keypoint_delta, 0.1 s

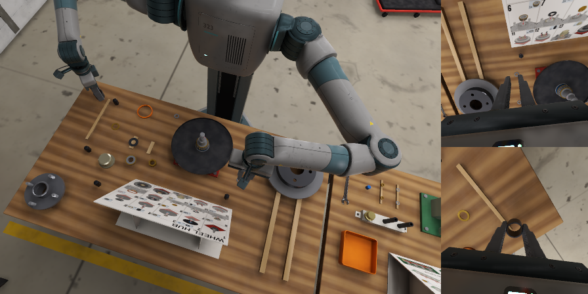R -491 988 670, 0 100 0, -48 0 88, 39. L 135 841 248, 0 100 0, -96 0 29, 20. Base. Camera 1044, 6 92 39, 100 -6 0

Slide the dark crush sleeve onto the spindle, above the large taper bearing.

R539472440496500508505500491 L500500499500501501500501501 B500500500
